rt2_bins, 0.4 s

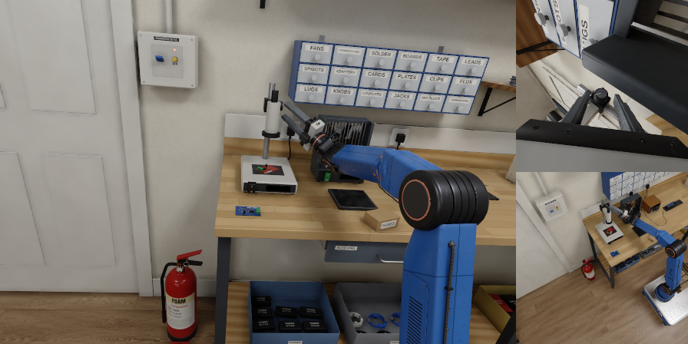R 505 -910 260, 62 -67 42, 0 -53 -85, 57. Camera 710 260 508, -9 -91 -40, -99 6 8

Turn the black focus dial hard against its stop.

0 140 115 138 128 128 130 148
